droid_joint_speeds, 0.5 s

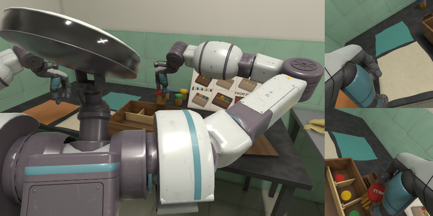R joints -22 119 75 120 77 -62 48, 736 -208 967, 8 2 -100, 96 27 8, 30, tips 22 23 153, 22 92 155, 9 56 79. L joints 121 68 -61 124 75 -83 43, 682 274 957, 0 0 -100, -98 20 0, 48, tips 21 -24 153, 30 -92 154, 6 -92 154. Torso joints 226. Base. Camera -237 -115 1334, 90 -9 -43, -9 -100 3

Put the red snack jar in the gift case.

[-0.06, 0.28, 0.01, -0.10, -0.05, 0.08, 0.13, 0.87, 0.000, 0.000, 0.000, 0.000, 0.000, 0.000, 0.000, 0.000, 0.000, 0.00, 0.01, 0.00, 0.00, 0.01, 0.00, -0.01, 0.60, 0.000, 0.000, 0.000, 0.000, 0.000, 0.000, 0.000, 0.000, 0.000, -0.001, 0.000, 0.000, 0.000]
